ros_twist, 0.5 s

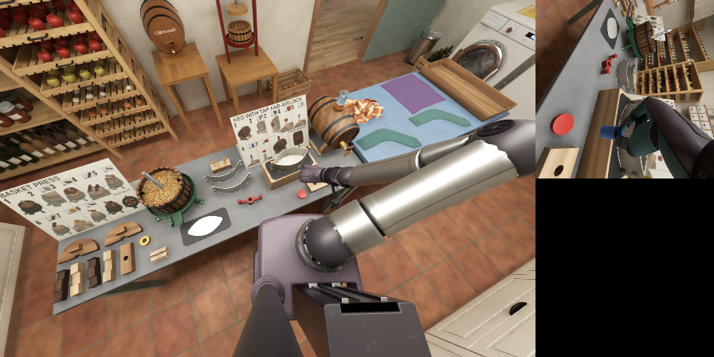R 384 -32 166, 53 -2 -85, 3 100 -1, 1, tips 15 34 125, 16 57 126, 7 44 66, -10 41 59, -21 40 54. Base. Camera 4 150 912, 45 -1 -89, -2 -100 0

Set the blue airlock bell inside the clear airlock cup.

twist: {linear: {x: 0.166, y: -0.099, z: 0.130}, angular: {x: 0.00, y: 0.00, z: -0.33}}
gripper: {position: 0.000}
thumb: {thumb_x: 0.000, thumb_y: 0.000, thumb_z: 0.000}
index: {index_x: 0.000, index_y: 0.000, index_z: 0.000}
middle: {middle_x: 0.000, middle_y: 0.000, middle_z: 0.000}
ring: {ring_x: 0.000, ring_y: 0.000, ring_z: 0.000}
little: {little_x: 0.000, little_y: 0.000, little_z: 0.000}
cmd_vel: {linear: {x: 0.000, y: 0.000}, angular: {z: 0.000}}
